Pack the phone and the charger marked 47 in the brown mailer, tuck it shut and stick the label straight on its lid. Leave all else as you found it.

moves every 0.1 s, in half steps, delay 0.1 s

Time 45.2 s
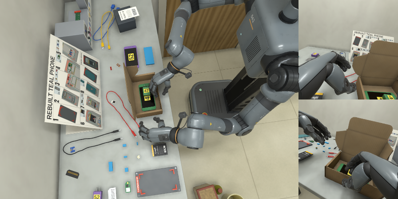C570 R504719334495590457402486483022t517527623i525566625m506566624r486565621e546686448 L486704289462566565589506545048t517485624i526422625m506421625r485421621e596723294

R500510500t500503500i500496500m500496500r500495500 L416506467518484502500
Rt500503500i500495500m500496500r500495500 L419504487516484502500
Rt500504500i500495500m500496500r500495500 L435500502512488502500
Rt500504500i500495500m500496500r500495500 L457500507508492503500
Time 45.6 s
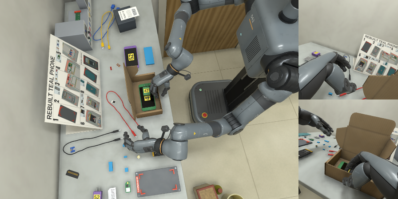C570 R503721334495590456402486483013t517531623i525561625m506561624r486559621e547686448 L469704283454555570584500555048t517485624i526422625m506421625r485421621e585719296

Rt500504500i500495500m500496500r500495500 L478500507
R502500501t500504500i500499500m500496500r500495500
Rt500504500i500501500m500495500r500499500
R502504501t499504500m500495500 L501500503500500500500
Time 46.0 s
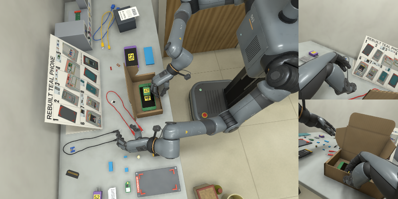C570 R503721334494590456402486483004t517536623i524557625m506556624r487554621e547686448 L464704284452553570582500557048t517485624i526422625m506421625r485421621e583718297

R500506500t499504500m500498500
R500508500t500504500m500501500
R500508500t501509497i499493498m500496498r500498499
R500506500t503520491i499487495m500492496r500496498
